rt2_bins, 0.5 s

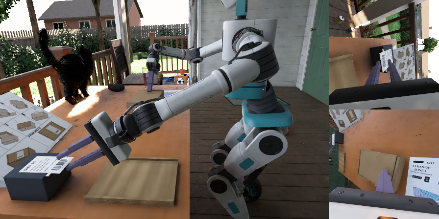R 533 -3 85, -1 60 -80, 12 -79 -60, 0. L 526 718 87, 87 17 -47, 46 7 88, 28. Base. Camera 127 1146 413, 25 -90 -35, -97 -25 -5

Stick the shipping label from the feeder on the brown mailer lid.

0 128 128 128 128 128 128 255 128 128 128 128 128 130 255 128 128 128
